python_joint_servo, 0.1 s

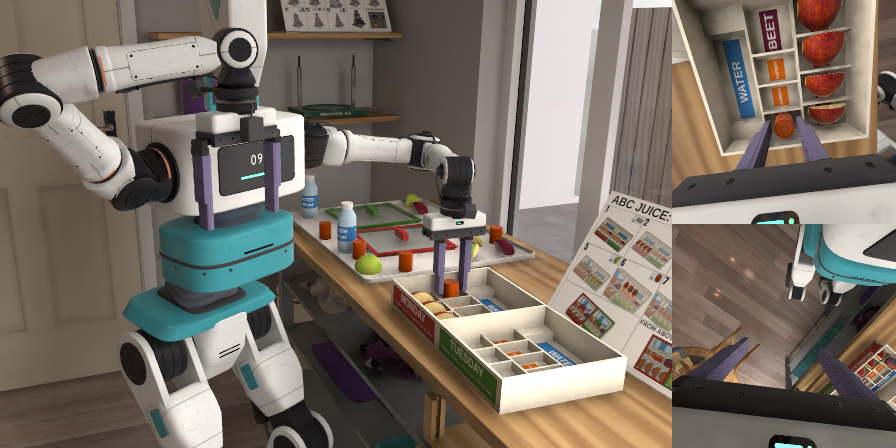R joints 146 48 -108 116 -46 98 -115, 316 -197 1098, 0 0 -100, 0 100 0, 128. L joints 73 65 -73 113 -96 93 15, 415 312 839, 1 -1 -100, -51 -86 0, 46. Torso joints 296. Base. Camera 1111 -876 1394, -63 72 -29, 75 66 0
right.servo_j([2.556, 0.837, -1.880, 2.020, -0.806, 1.708, -2.008])
right.gripper.move(0.128)
left.servo_j([1.266, 1.141, -1.277, 1.967, -1.681, 1.625, 0.268])
left.gripper.move(0.046)
torso.move(0.296)
base.move(0.000, 0.000, 0.000)

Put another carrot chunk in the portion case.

left.servo_j([1.270, 1.141, -1.274, 1.968, -1.677, 1.631, 0.269])
